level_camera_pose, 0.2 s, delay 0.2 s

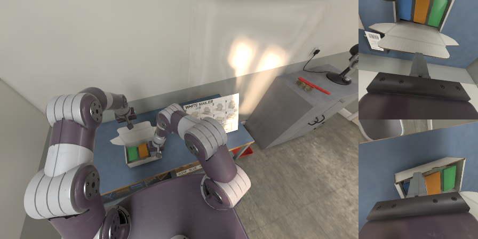R -172 851 353, -34 92 -19, -88 -38 -27, 0. L -281 647 461, -6 98 20, -95 0 -32, 0. Base. Head -18 53. Camera 940, 0 80 60, 100 0 0
R457713338466592481412462473000 L430662365494598520405500468000 B500500500 E500500

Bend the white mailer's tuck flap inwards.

L433666357496599514405500468000
